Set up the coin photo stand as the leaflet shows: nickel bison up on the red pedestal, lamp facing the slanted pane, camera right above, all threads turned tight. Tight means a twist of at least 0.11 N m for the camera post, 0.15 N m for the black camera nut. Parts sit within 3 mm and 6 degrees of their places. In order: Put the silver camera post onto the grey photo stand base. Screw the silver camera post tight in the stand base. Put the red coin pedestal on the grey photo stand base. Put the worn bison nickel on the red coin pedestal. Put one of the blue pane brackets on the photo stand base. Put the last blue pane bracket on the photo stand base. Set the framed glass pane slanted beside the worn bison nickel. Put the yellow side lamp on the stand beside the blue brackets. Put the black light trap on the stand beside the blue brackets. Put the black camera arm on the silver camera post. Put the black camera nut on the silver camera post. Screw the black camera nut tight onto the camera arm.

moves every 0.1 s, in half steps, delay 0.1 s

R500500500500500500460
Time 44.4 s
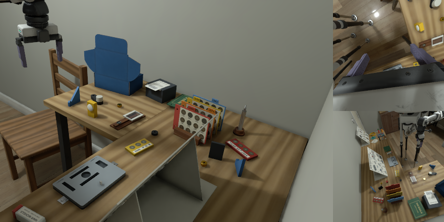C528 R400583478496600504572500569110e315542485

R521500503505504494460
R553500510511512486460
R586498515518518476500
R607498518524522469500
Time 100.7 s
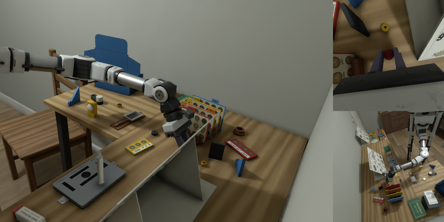C528 R534644450543586472445501417027e427592506

R500470500
hold
R500500500
hold
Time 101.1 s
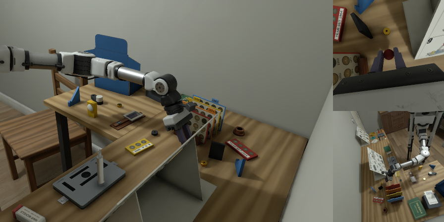C528 R534639450543586472445501417027e428590506

R497496498
R484480492500502500500
R463464483503504499500
R435468472509502494500e474492540
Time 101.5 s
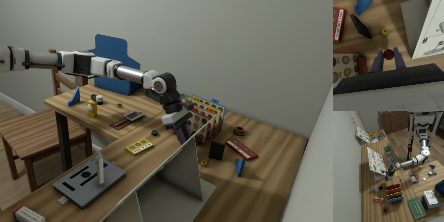C528 R532637449543586472444501417027e427590507

R411484462515500488500
R399496457520496484500
R396496455522496484500
R393500453520500487500
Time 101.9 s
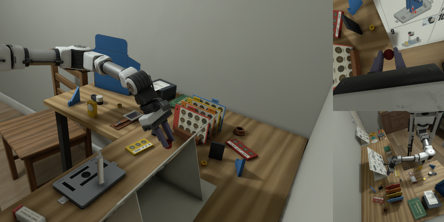C528 R511633440553584485447518418027e420586517

R393502453514504493500
R391504451503512502500
R389504448495518511500
R386504444486526517500
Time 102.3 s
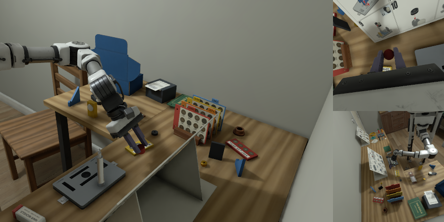C528 R488634430552584484441522423027e417585520

R386504441482530521500
R386506444479532522500
R390508446481530519500
R403514452488522511500
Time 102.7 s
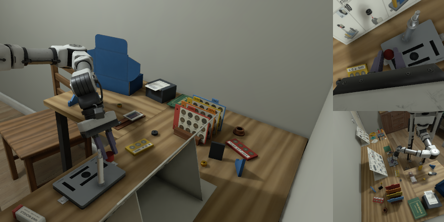C528 R467634420537586466425506434027e414589523

R422520462494514506500
R453530477
R480536490
R495526497500502500500
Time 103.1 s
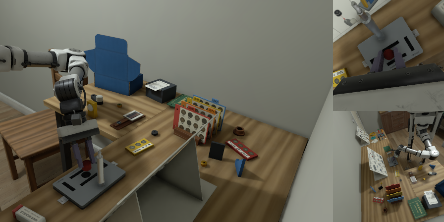C528 R453640413531586459420500440027e412595524

hold
R500502500
hold
hold
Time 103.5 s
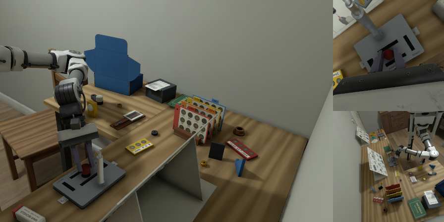C528 R453642413530586459420500441027e411596524

R500506500
R500512500
R500514500
R498512499
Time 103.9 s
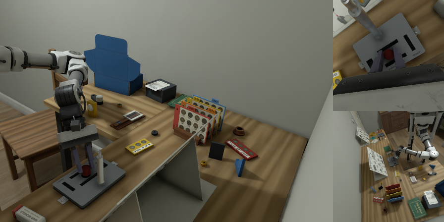C528 R453644413530586459420500441027e411597524

R500510500
R500510500
R500512500
R500512500
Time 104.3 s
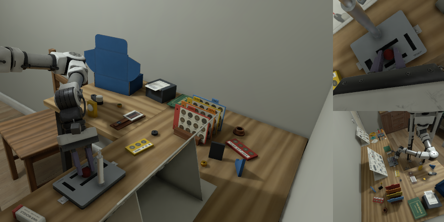C528 R453646413530586459420500441027e411598524

R500508500
hold
hold
R500504500502500501512
hold
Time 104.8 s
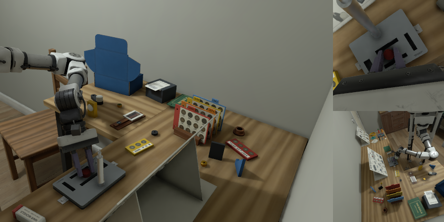C528 R453647413531586459419500441027e411599524

hold
hold
hold
hold
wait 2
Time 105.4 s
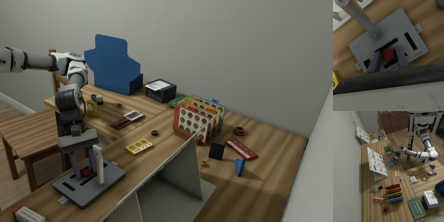C528 R453647413530586460420500441039e411599523

R492474516500500500514
R485450538499496502500
R491450566503472509500
R501466584508448517500
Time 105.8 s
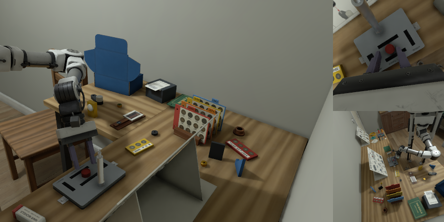C528 R451641418531586460421499438049e408596527

R509478594509434520500
R511484597510430518500
R515488600510428514500
R517490599510428511500
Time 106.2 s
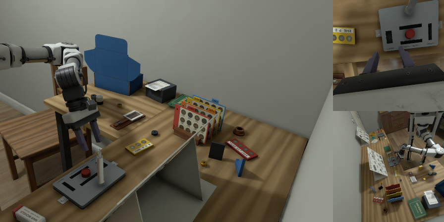C528 R453635440533593484464497407053e401589533

R517490599508428505500
R517490599509428501500
R517492599508428498500
R517492599510428495500
